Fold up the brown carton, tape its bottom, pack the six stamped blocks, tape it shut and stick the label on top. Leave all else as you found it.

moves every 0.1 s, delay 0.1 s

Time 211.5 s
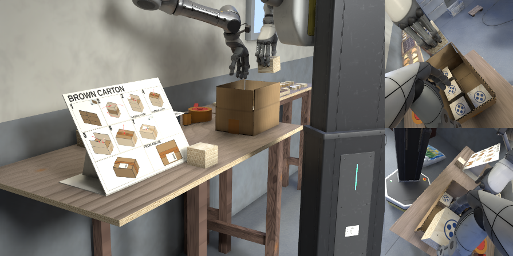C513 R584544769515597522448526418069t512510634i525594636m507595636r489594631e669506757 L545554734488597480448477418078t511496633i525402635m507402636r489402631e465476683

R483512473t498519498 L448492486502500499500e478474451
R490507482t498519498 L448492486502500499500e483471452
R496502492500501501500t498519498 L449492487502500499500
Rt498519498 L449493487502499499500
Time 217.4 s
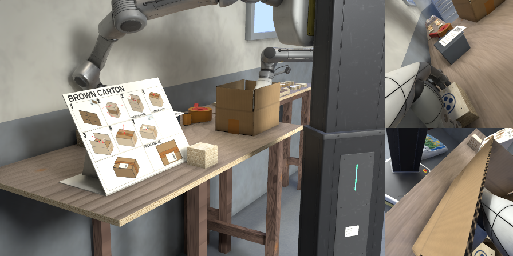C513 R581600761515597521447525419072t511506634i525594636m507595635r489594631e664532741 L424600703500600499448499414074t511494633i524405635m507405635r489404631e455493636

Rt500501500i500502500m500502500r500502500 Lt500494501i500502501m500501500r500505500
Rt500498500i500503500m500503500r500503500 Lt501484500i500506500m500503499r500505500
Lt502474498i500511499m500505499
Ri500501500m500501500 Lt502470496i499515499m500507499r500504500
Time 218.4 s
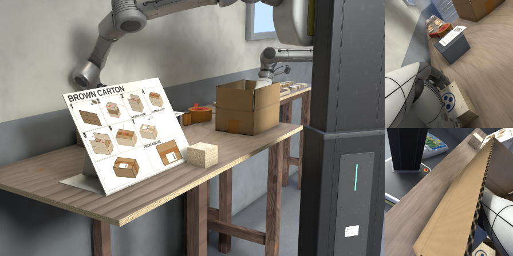C513 R581600761516596523447528420078t511504634i525598636m507598635r489598631e664532741 L424600703500600499448499414067t512491634i525408635m507407635r489408632e455493636

R502494499514502490500 L501498499t500485499
R502494499514502490500 Lt500485500i499508500
R502495500514502490500 Lt500486500
R502495501514503490500 Lt500485499
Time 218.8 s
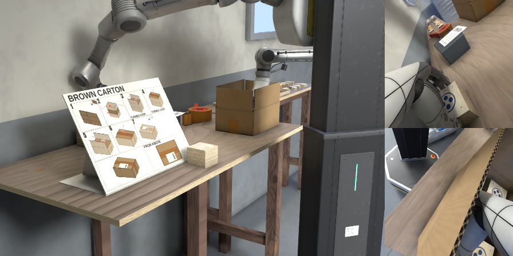C513 R582597762530586541450551430078t511504634i525598636m507598635r489598631e661531742 L424600703500600499448499414068t512491634i525408636m507407635r489408632e455493636

R502496501514503490500m499499500 Lt500481498i500510499m500505499
R502494501512502491500 L502495499t501477497i499513499m500506499r500504500
R501487500 L502486499t500479498i499512499
R500478498500500500500m500498500 L501474499t500481499i499511500m500505500
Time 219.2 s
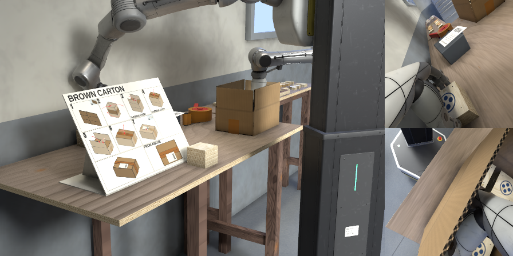C513 R583595763542573554456569442079t511504634i525598636m506599635r489598631e656530743 L424599703500600499448499415067t512491634i525408635m507408635r489408632e454493635

R500468497495499503500m500497500 L502459500t500483499i500509500r500503500
R498461496492498506500 L505451501t500484499m500504500
R497459496489498508500m501500500 L512453503t500484499e496464491
R496460496487499509500m500501500 L523460506t500484499
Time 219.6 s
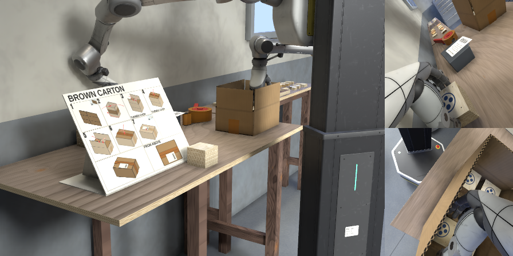C513 R581581761537579549453561436077t511504634i525598636m506597635r489598631e658526746 L425582704499600499448499414067t512491634i525408636m507408635r489408632e452481630

R496462497486498510500 L535467510t500484499
R496463498486498510500 L543470512t500484499
R496463497486498509500 L547472512t500484499
R500465497487499509500 L548472513t500484499
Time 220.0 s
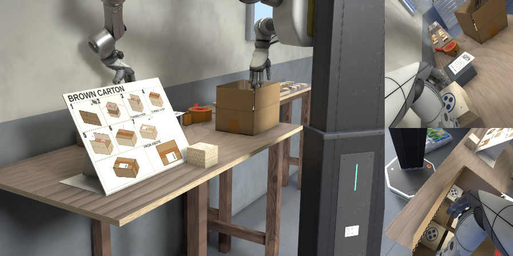C513 R579566760524591533448541425078t511504634i525598636m506598635r489598631e662521749 L440569708499600499448499414067t512491634i525408636m507408635r489408632e452467625

R509471499490502508500 L547472513t500484499
R522477501493506506500 L547472513t500484499
R536483502496511504500 L548472513500501499500t500484499
R547488503499515503500 L549472513t500484499e501489504
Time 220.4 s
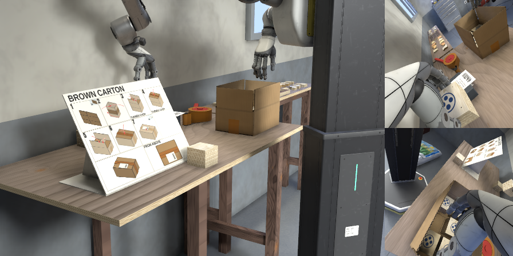C513 R584554759515597521441526423078t511504634i525598636m506598635r489598631e668518751 L459558714499600499448499415067t512491634i525408636m507408635r489408632e453458623

R551490504500516503500 L548472513t500484499
R552490504499515503500e550501483 L548472513t500484499
R551490503499515502500e548500481 L548474513t500484499
R551491503499516502500 L548477513t500484499
